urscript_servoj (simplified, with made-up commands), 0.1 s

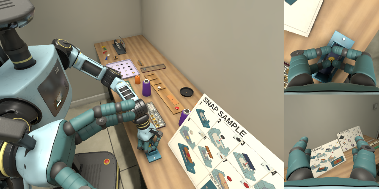R joints 21 51 47 142 -119 89 -58, 408 -393 491, 100 -3 -7, -4 -97 -22, 112, tips 19 -66 131, 19 66 131, -19 66 131, -19 -66 131. L joints 50 1 -68 82 -141 82 -65, 476 -112 18, 25 -25 -93, -69 -72 0, 0, tips 19 8 109, 19 -8 109, -19 -9 107, -19 8 107. Torso joints 646. Base. Camera 433 -516 703, 2 75 -66, 100 -6 -4
right: servoj([0.3637, 0.8875, 0.8146, 2.4788, -2.0837, 1.5531, -1.0071])
right: rq_move(0)
right: set_thumb([0.019, -0.066, 0.131])
right: set_index([0.019, 0.066, 0.131])
right: set_middle([-0.019, 0.066, 0.131])
right: set_ring([-0.019, -0.066, 0.131])
left: servoj([0.8801, 0.0251, -1.1855, 1.4325, -2.4678, 1.4232, -1.1428])
left: rq_move(255)
left: set_thumb([0.019, 0.008, 0.109])
left: set_index([0.019, -0.008, 0.109])
left: set_middle([-0.019, -0.009, 0.107])
left: set_ring([-0.019, 0.008, 0.107])
set_torso([0.646])
set_base([0.000, 0.000, 0.0000])

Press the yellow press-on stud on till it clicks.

right: servoj([0.3637, 0.8875, 0.8148, 2.4782, -2.0838, 1.5528, -1.0080])
left: servoj([0.8754, 0.0290, -1.1881, 1.4366, -2.4742, 1.4134, -1.1398])
left: rq_move(249)
left: set_thumb([0.019, 0.010, 0.109])
left: set_index([0.019, -0.009, 0.109])
left: set_middle([-0.019, -0.010, 0.110])
left: set_ring([-0.019, 0.009, 0.110])
